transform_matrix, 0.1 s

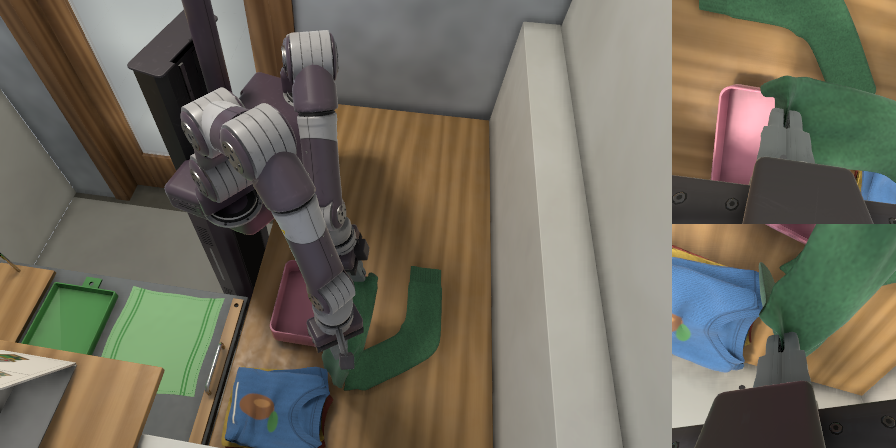R 384 -362 1002, 8 -7 -99, 66 75 0, 3. L 356 -190 1005, 30 6 -95, 24 -97 2, 3. Base. Camera 525 -672 1957, -23 51 -83, 91 40 -1
right matrix: -0.749 0.657 0.085 0.384 0.653 0.754 -0.074 -0.362 -0.112 0.000 -0.994 1.002; gripper: 0.003
left matrix: 0.922 0.240 0.303 0.356 0.235 -0.970 0.055 -0.190 0.307 0.020 -0.952 1.005; gripper: 0.003
base: 0.000 0.000 0.000

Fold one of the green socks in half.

right matrix: -0.750 0.656 0.085 0.384 0.652 0.754 -0.075 -0.362 -0.113 -0.001 -0.994 1.002; gripper: 0.001
left gripper: 0.000
